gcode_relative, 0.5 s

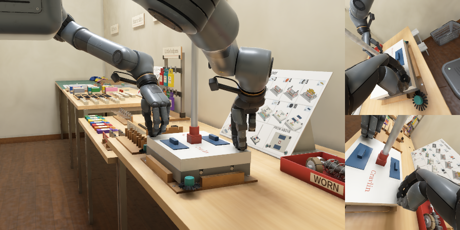R 546 -92 918, 0 -1 -100, 42 91 -1, 20, tips 14 29 123, 25 63 124, 6 66 124, -14 43 56. L 389 135 919, 0 0 -100, -25 97 0, 18, tips 17 -29 123, 25 -66 125, 6 -62 124, -14 -42 56. Base. Camera 83 -846 1130, 34 92 -16, 94 -35 0

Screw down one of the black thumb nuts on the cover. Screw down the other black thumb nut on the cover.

T1 G91 G1 X0.1 Y0.5 Z0.0 A0.0 B0.0 C0.0 S21.5
T1 M100 (thumb) -12.9 -31.8 12.4
T1 M100 (index) 0.9 13.2 3.9
T1 M100 (middle) 0.0 18.3 7.0
T2 G91 G1 X0.0 Y0.0 Z0.0 A0.0 B0.0 C0.0 S20.3
T2 M100 (thumb) -0.5 30.8 12.1
T2 M100 (index) 1.1 -20.2 5.8
T2 M100 (middle) 0.0 -12.8 5.6
